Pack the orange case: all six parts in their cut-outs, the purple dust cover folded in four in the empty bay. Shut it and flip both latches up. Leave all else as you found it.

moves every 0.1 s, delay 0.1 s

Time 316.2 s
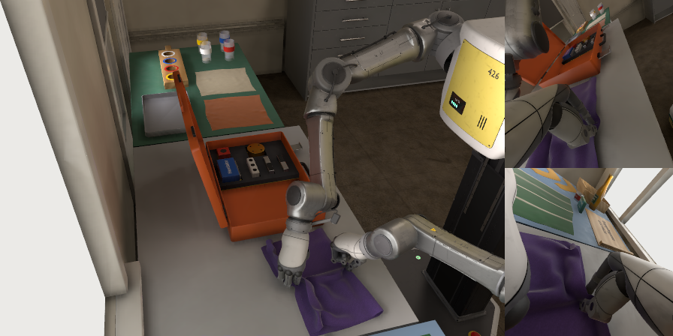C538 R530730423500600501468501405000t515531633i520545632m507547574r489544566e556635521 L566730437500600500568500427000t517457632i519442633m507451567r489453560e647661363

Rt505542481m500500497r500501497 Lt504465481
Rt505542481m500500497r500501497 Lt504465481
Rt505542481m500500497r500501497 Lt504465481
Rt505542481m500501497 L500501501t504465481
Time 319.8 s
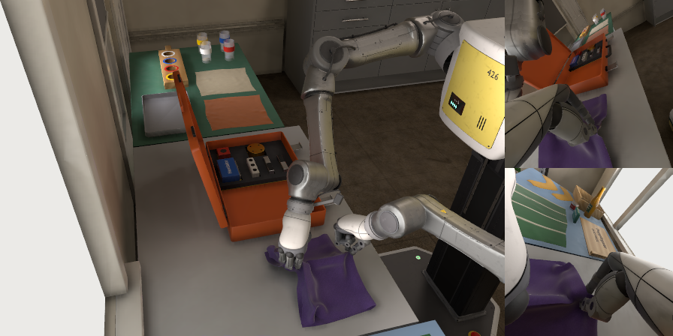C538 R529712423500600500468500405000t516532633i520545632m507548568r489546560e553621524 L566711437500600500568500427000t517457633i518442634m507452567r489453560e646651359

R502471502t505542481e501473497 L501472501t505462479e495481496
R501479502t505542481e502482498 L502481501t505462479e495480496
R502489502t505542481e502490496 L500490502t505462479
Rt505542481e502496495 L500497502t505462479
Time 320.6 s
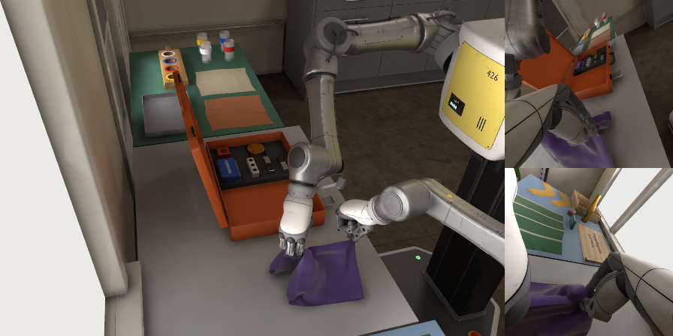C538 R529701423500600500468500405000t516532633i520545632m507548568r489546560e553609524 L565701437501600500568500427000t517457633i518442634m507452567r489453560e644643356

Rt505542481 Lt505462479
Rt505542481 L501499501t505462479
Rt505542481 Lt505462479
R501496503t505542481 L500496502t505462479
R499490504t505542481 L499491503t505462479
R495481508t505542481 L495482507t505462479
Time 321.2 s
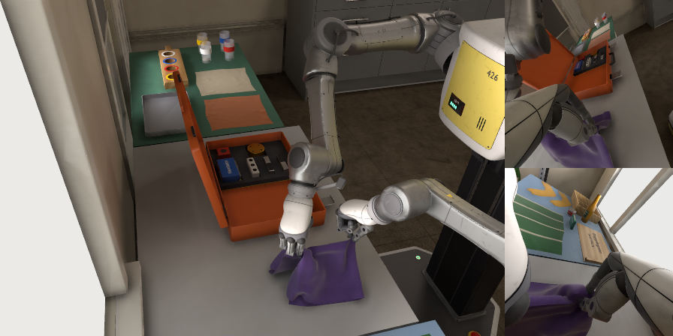C538 R529701423500600500468500405000t516532633i520545632m507548568r489546560e553609524 L565700437501600500568500427000t517457633i518442634m507452567r489453560e644642356

R491472514500501500500t505542481 L491473512t505462479
R486469523t505542481 L486469519t505462478
R483471531500501500500t505542481 L483472527t505462478
R480479538t505542481e497478526 L481479533t505462479
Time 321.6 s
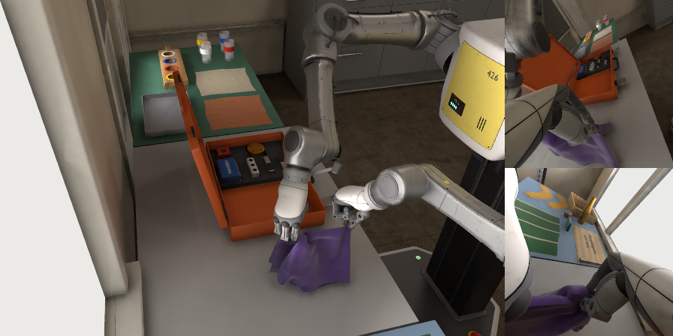C538 R525691428500600500467500406000t516532633i520545632m507548568r489546560e552600530 L561691441500600500568500427000t517457633i518442634m507452567r489453560e638639358

R479488543500501500500t505542481e496485529 L480487538500501500500t505462479
R480495546t505542481e495492531 L480494540t505462479
R481498546t505542481e496495531 L480498542t505462478
R481501547501501500500t505542481e497497530 L481500542t505462478
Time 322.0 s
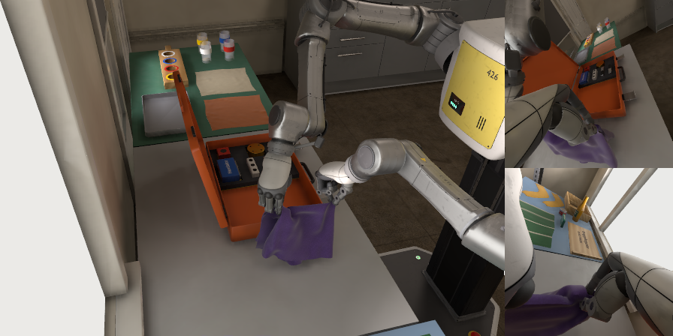C538 R516685445500600499466499406000t516532633i520545632m507548568r489546560e550593543 L553685456501600500567499426000t517457633i518441634m507452567r489453560e622641367

R482504547t505542481e497501529 L483504542t505462478
R484507544500501499500t505542481e498503527 L485506541t505462478
R487510540t505542481e498506524 L487509538t505462478
R490513536t505542481e498509521 L489513535t505462478
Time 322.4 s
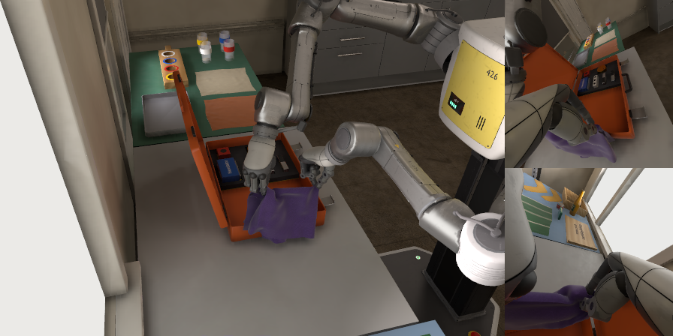C538 R507687464500600499465500406000t516532633i520545632m507548568r489546560e549592557 L545686473501600500567499426000t517457633i518442634m507452567r489453560e607646380

R492515534t505542481e498511520 L491516533t505462478
R494518532t505542481e498513517 L493519532t505462478
R494519531t505542481 L493520532t505462478
R495521530t505542481 L494521530t505462478
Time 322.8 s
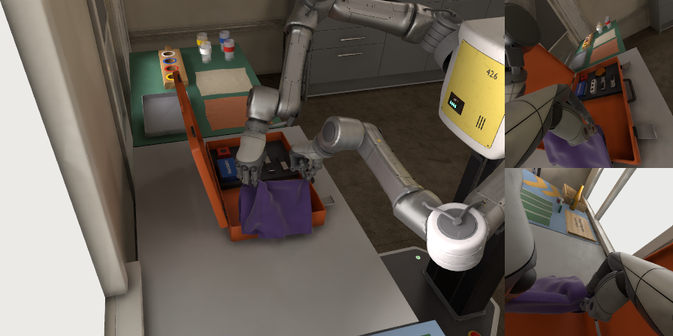C538 R503693478500600499465500406000t516532633i520545632m507548568r489546560e549595566 L540693487501600500567499426000t517457633i518442634m507452567r489453560e599652392

R495520529t505542481 L494521528t505462478
R496520527t505542481 L495521526t505462478
R496520524t505542481e500515511 L496520524t505462478
R497520522t505542481e499516508 L496521522t505462478
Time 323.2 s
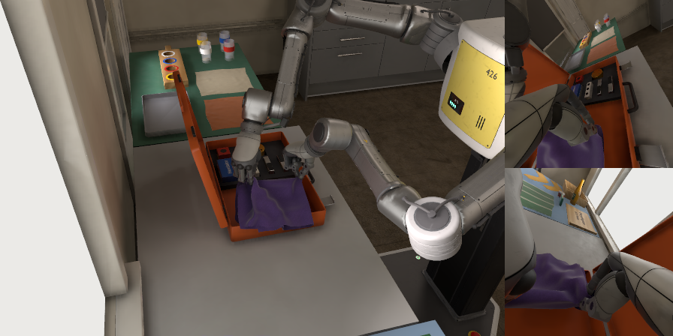C538 R500702491501600499465500406000t516532633i520545632m507548568r489546560e548601574 L537702500501600500567499426000t517457633i518442634m507452567r489453560e595658403

R497521521t505542481e500520511 L496522521t505462478
R497521520t505542481 L496522519t505462478
R498520518t505542481 L497521517t505462478
R499518514t505542481 L498519514t505462478
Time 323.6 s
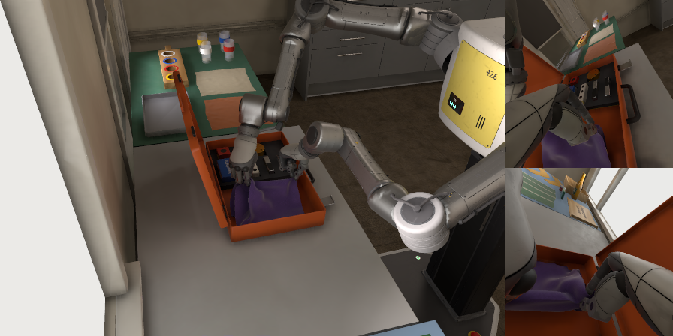C538 R497712500501600499465500406000t516532633i520545632m507548568r489546560e548608579 L534711509501600500567499426000t517457633i518442634m507452567r489453560e593664413

R500516511t505542481 L499517512t505462478
R499516510t505542481 L499517509t505462478
R499516509t505542481 L499517509t505462478
R500516509t505542481 L499516508t505462478
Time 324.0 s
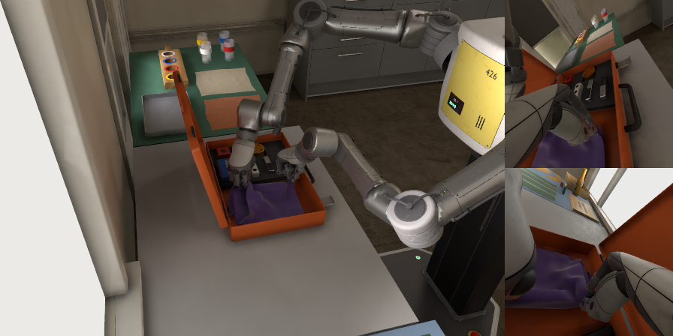C538 R496719506500600499465500406000t516532633i520545632m507548568r489546560e549615583 L533719515501600500567499426000t517457633i518442634m507452567r489453560e593668419

R501513507t505542481 L499513507t505462478
R501508505t505542481 L500508504t505462478
Rt505542481 L501503502t505462478
Rt505542481 Lt505462478
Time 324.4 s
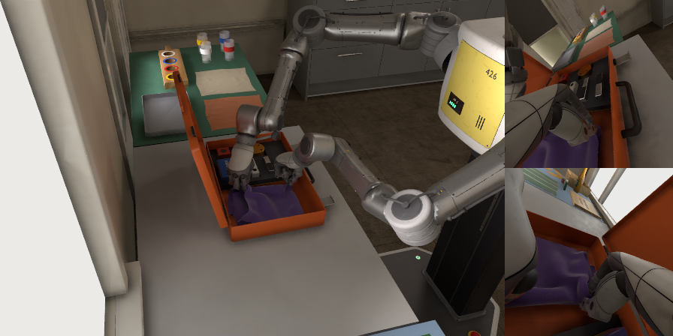C538 R495725509501600500465500406000t516532633i520545632m507548568r489546560e549621585 L532725518501600500567499426000t517457633i518442634m507452567r489453560e594671423

Rt505542481 Lt505462478
Rt505542481 Lt505462478
Rt505542481 Lt505462478
R502499499t505542481 Lt505462478
R502499497t505542481 L502499498t505462478
Rt505542481 L502499497t505462478
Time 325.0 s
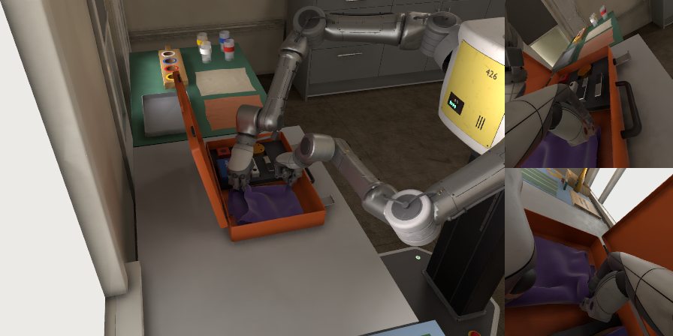C538 R495725509500600500465500406000t516532633i520545632m507548568r489546560e549621585 L532725518501600500567500426000t517457633i518442634m507452567r489453560e594671424

Rt505542481 Lt505462478
R503498498500500501500t505542481 Lt505462478
Rt505542481 Lt505462478
Rt505542481 Lt505462478
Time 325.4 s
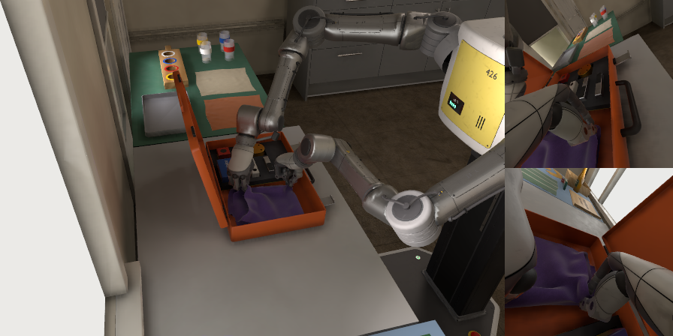C538 R495725508500600499465500406000t516532633i520545632m507548568r489546560e549621584 L532725518501600500567500426000t517457633i518442634m507452567r489453560e594671423

R502499499t505542481 Lt505462479
Rt504537485i505474482m500500501r500500502 Lt504468484i506530483m500500502r500501501
R502498499t502520495i501497497m500499506r500499506 Lt500489495i501510495m500500504r500502505
Rt500502500i497521503r500497508 Lt498510500i499490500m500500507r501503509
Rt499497501i496525503m500498509r500499506 Lt497516501i498484501m500501507r500501507
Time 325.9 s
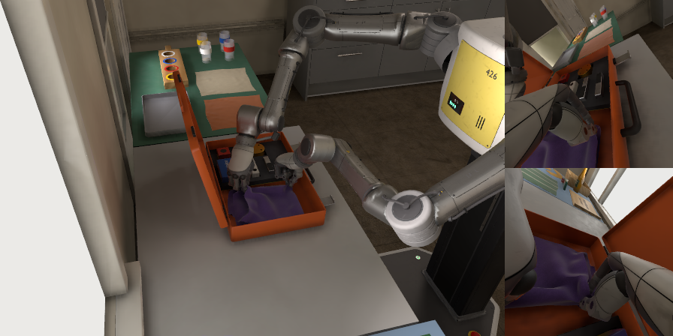C538 R495725508500600499465499406000t516534633i520549633m507547572r489546564e549620584 L532725518501600500567500426000t517457633i518441634m507452570r489455563e594671423

Rt499493501i495525501m500500507r500499506 Lt497519502i498482502r500501506
Rt499494501i498513500 Lt498511501i499490501m500500503
Ri500503500r500499503 Lt500503500i500498500m500500502
Ri500498501 Lm500500502
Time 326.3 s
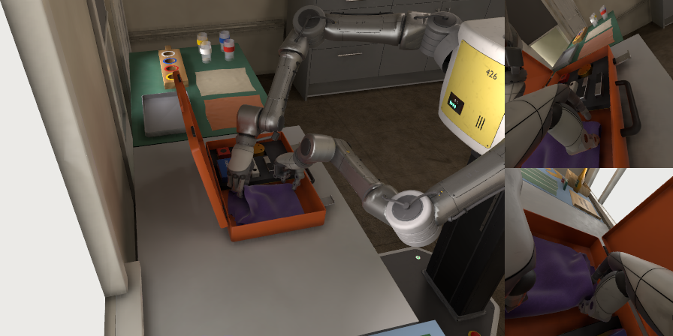C538 R495725508500600499465499406015t515529634i516574635m507547580r489544571e549620584 L532725518501600500567500426019t515474634i516425635m507452576r489456571e594671423

L501498500t500499500m500500502
R502498499t500501500i500498500 Lm500500502
L501497499
R502497500 Lm500500502
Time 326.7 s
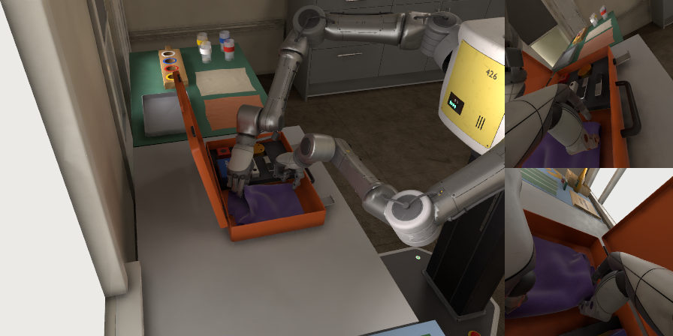C538 R495725508500600499465499406014t515529634i516572636m507547580r489543571e549620584 L532725518501600500567500426018t515473634i516425635m507453579r489456571e594671423

L501498499
R503497499 L501498500
R503494499 L501495500
R502489499e499495498 L501490499
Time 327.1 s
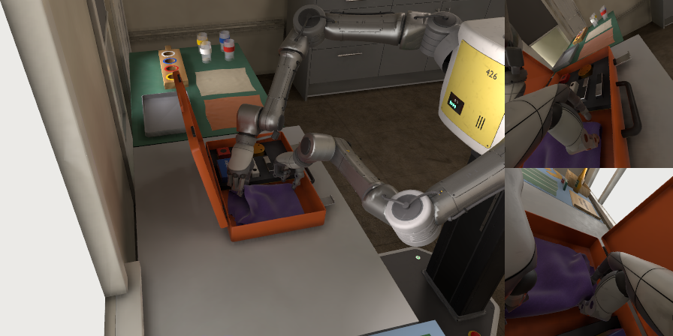C538 R495724508500600499465499406014t515530634i516572635m507547580r489543571e549620584 L532724518501600500567500426018t515473634i516425635m507453580r489456571e594671423

R502480499 L501481499e493487497
R503470499t500499500i500501500 L502471499t500502500i500499500
R503463499t499495500i500505500 L505466498500501501500t499505500i500495500
R503461500500499501500t499492500i500508500 L508465495501502501500t499509500i500492500
